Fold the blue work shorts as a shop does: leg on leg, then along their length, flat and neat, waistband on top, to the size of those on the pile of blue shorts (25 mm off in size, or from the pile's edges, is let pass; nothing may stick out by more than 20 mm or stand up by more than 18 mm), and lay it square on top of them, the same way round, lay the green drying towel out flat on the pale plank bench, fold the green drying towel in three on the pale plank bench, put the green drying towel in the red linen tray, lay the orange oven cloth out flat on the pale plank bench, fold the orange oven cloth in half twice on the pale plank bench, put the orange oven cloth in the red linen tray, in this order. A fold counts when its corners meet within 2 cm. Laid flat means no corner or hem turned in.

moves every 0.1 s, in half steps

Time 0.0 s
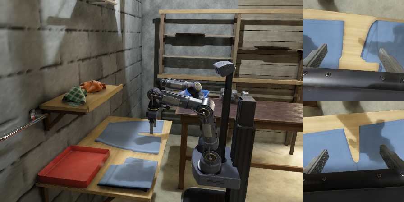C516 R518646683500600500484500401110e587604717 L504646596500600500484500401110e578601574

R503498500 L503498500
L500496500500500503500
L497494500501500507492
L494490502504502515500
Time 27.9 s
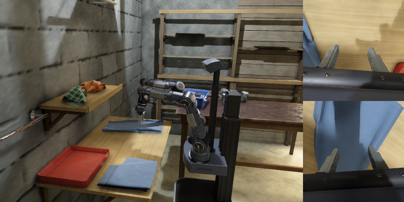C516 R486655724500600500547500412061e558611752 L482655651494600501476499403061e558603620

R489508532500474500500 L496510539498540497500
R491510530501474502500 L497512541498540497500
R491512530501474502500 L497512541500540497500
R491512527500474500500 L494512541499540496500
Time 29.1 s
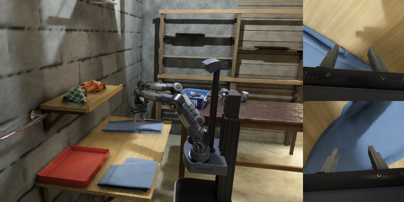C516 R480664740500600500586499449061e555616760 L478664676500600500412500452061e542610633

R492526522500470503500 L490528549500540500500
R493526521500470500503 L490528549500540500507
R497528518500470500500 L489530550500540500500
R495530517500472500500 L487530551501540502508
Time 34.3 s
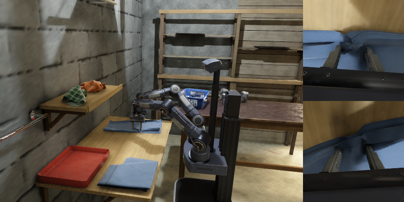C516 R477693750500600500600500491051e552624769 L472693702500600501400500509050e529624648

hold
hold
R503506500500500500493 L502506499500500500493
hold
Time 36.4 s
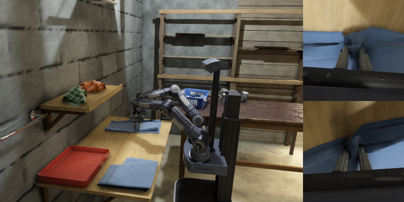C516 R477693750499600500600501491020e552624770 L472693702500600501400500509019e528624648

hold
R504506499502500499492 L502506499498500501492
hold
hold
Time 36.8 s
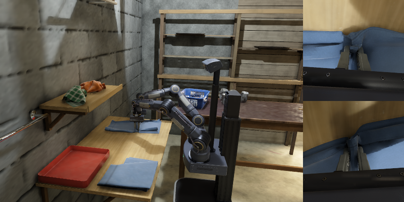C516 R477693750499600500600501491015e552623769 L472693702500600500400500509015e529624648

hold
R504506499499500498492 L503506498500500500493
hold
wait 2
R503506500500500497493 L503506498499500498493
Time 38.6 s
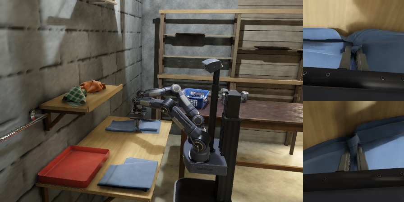C516 R477687750498600500600502491011e554622769 L472687702498600500400498509010e530622648

R503432498501500507494 L503434498501500507495
R504430499502500509494 L506432498500500510500
R506432498502500509500 L505432496500500510500
R507432499501502514500 L506432498501502514500
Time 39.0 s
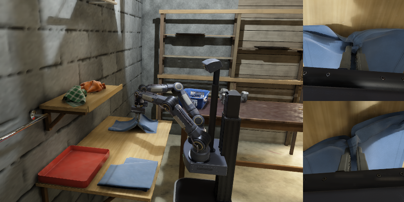C516 R478674750492600500599508491011e559617767 L473674702492600501401492509009e535618648

R509430498502502519500 L506430498501502517500
R513432497503502520500 L510430497502502519500
R513432497503502520500 L512432496503502520500
R516432498502502519500 L515434496503502520500
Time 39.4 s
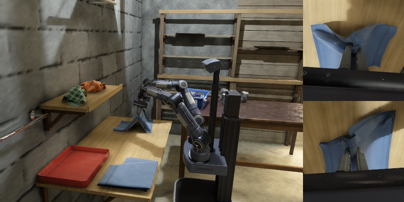C516 R480658749477597503597523489011e568611767 L475658702478597503403477510009e541612645

R518430496502500519500 L516432498502502522500
R520434497502500519500 L516432498501502520500
R520434497503502520500 L516432495501502520500
R519432495502502522500 L519434495502500522500
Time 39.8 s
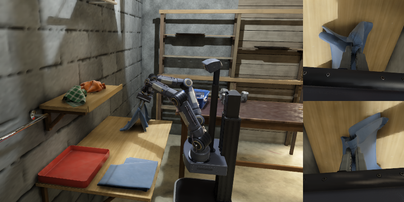C516 R483645749464593504593536489007e578607766 L478645701464593504407464511009e549607642

R521432494503502523500 L519434495503500523500
R522434495503502523500 L522434495503502523500
R525434496503502523500 L521434494502502522500
R525432496503500523500 L523432494503500523500
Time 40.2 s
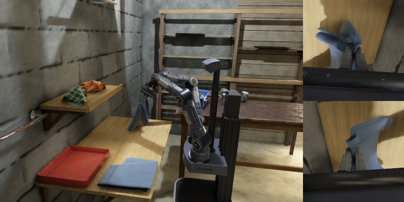C516 R488631748450586506585551489007e588603765 L482631701450586506414450511008e556602638

R527432496503500523500 L523434494503500523500
R529434495503502523500 L526434494503502523500
R529436495503502523500 L526436494503502523500
R526442494503502520500 L526442494502500522500
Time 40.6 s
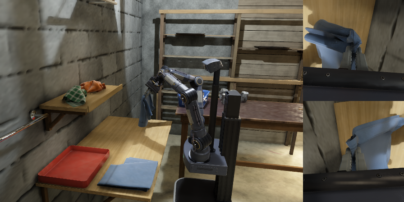C516 R493618747437577508576564490007e599601763 L487618700437577509424436510008e563600633

R525448496504500518500 L523448494502500519500
R520460497503500513500 L519460495501500514500
R516472498500500510500 L515470496502502509500
R509486498 L508486497499500506500
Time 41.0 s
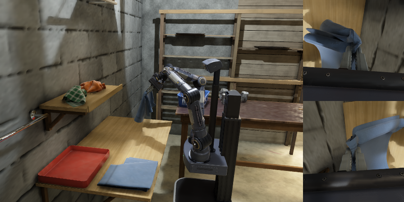C516 R497611747430571509570570490007e606601762 L490611699431571510429430510007e567598631

L503494498500500503500
L502498499
hold
hold
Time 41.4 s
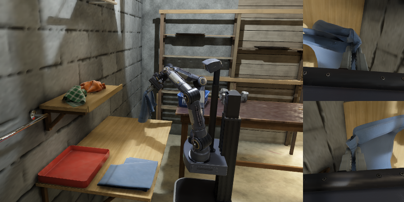C516 R497611747430571509570570490007e606601762 L490611699430571510430430510007e568598631

hold
hold
hold
hold
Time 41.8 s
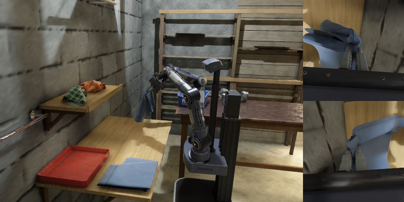C516 R497611747430571509570570490007e606601762 L490611699430571510430430510007e568598631

hold
hold
hold
hold
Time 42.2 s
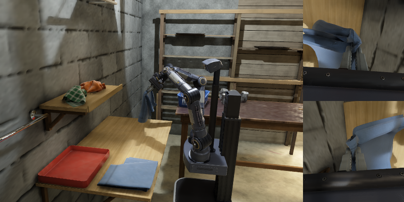C516 R497611747430571509570570490007e606601762 L490611699430571510430430510007e568598631

hold
hold
hold
hold
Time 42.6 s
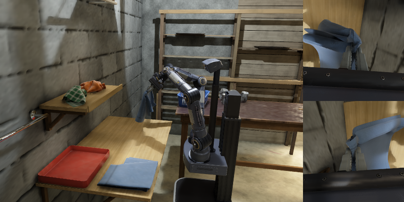C516 R497611747430571509570570490007e606601762 L490611699430571510430430510007e568598631

hold
hold
hold
hold
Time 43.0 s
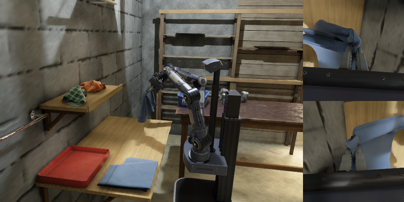C516 R497611747430571509570570490007e606601762 L490611699430571510430430510007e568598631

hold
hold
hold
hold
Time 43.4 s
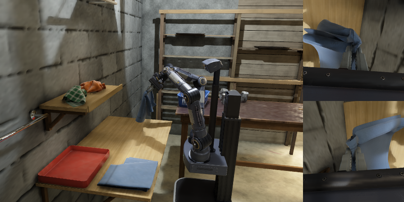C516 R497611747430571509570570490007e606601762 L490611699430571510430430510007e568598631

hold
hold
hold
hold
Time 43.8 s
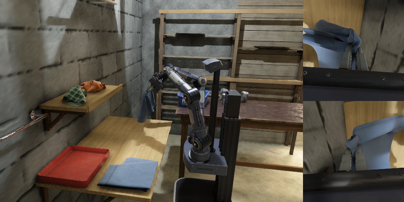C516 R497611747430571509570570490007e606601762 L490611699430571510430430510007e568598631

hold
hold
hold
hold
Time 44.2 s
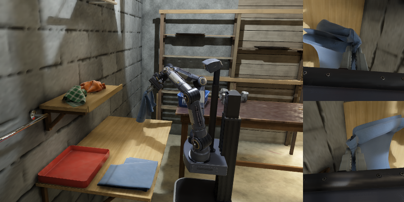C516 R497611747430571509570570490007e606601762 L490611699430571510430430510007e568598631

hold
B500501501
B499505501
B497512500
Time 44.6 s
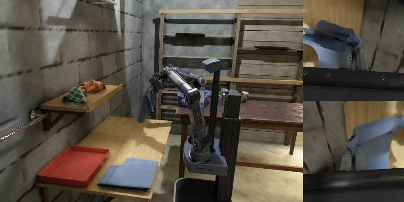C516 R496611746430571509570570490007e606601761 L490611699430571510430430510007e568598630

R502496496 B496519499
B495526499
B493532500
B492538500
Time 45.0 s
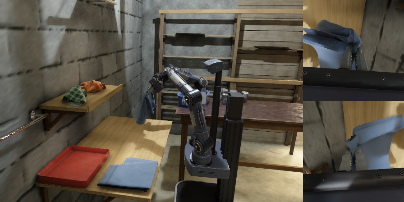C516 R497611734430571509570570490007e607601751 L491611687430571510430430510007e569598620

B491545500
B490549499
B488556499
R505496496501500502500 B487560499
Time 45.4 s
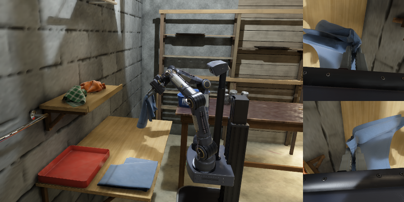C516 R499611713430571509570570490007e608601731 L492611666430571510430430510007e570598600

B486564499
B486567499
B486569500
B485573500
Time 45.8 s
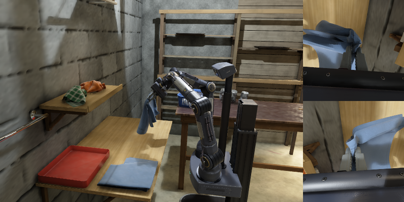C516 R501611684430571510570571490007e611601703 L494611637430571510430430510007e572598572

B484573499
B484576499
R502498499 B484578499
B484576499
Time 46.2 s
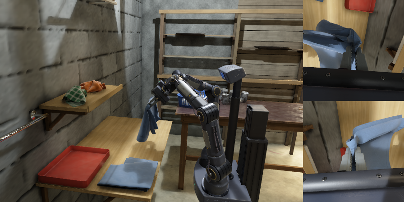C516 R503611653430571510570571490007e613601672 L496611606430571510430430511007e574598541

B484575499
B484573499
B485571499
B486568499
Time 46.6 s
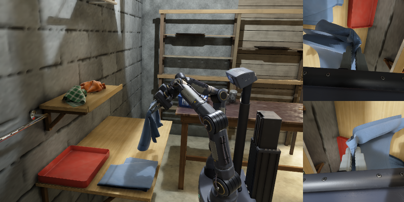C516 R505611627430571510570571490007e615601641 L498611579430571510430430511007e576598510

B486565500
B487561500
B488558499
B490551499
